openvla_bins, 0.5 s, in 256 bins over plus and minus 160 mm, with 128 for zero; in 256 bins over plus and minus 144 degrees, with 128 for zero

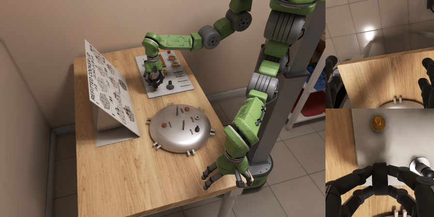R -45 -147 1381, 3 70 72, 97 -21 16, 16, tips 18 -16 146, 18 16 146, -18 17 146, -18 -16 146. L 219 246 855, 3 69 72, -100 7 -3, 126, tips 18 74 147, 18 -74 147, -18 -74 147, -18 74 147. Base. Camera 1730, -3 -70 -72

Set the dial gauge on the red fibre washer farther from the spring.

132 127 84 128 128 128 2 128 128 128 128 128 128 128 128 128 128 128 128 128 128 128 128 128 128 255 128 128 128 128 128 128 128 128 128 128 128 128 128 128 128
